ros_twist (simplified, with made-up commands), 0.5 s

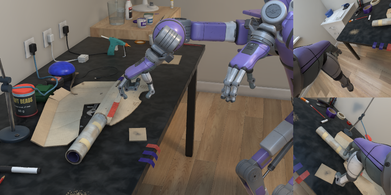R 666 -140 146, 0 0 -100, 89 -46 0, 40, tips 15 9 116, 15 85 117, 6 44 74, -10 40 66. L 517 188 259, 0 0 -100, -99 -17 0, 96, tips 15 12 123, 21 -106 124, 4 -106 125, -13 -107 122. Camera 1258 971 701, -45 -80 -40, -87 50 -1

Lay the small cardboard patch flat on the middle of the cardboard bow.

right_twist: {linear: {x: 0.000, y: 0.000, z: -0.128}, angular: {x: 0.00, y: 0.00, z: 0.00}}
right_gripper: {position: 0.040}
right_thumb: {thumb_x: 0.000, thumb_y: 0.000, thumb_z: 0.000}
right_index: {index_x: 0.000, index_y: 0.000, index_z: 0.000}
right_middle: {middle_x: 0.000, middle_y: 0.000, middle_z: 0.000}
right_ring: {ring_x: 0.000, ring_y: 0.000, ring_z: 0.000}
left_twist: {linear: {x: 0.000, y: 0.000, z: 0.000}, angular: {x: 0.00, y: 0.00, z: 0.00}}
left_gripper: {position: 0.096}
left_thumb: {thumb_x: 0.000, thumb_y: 0.000, thumb_z: 0.000}
left_index: {index_x: 0.000, index_y: 0.000, index_z: 0.000}
left_middle: {middle_x: 0.000, middle_y: 0.000, middle_z: 0.000}
left_ring: {ring_x: 0.000, ring_y: 0.000, ring_z: 0.000}
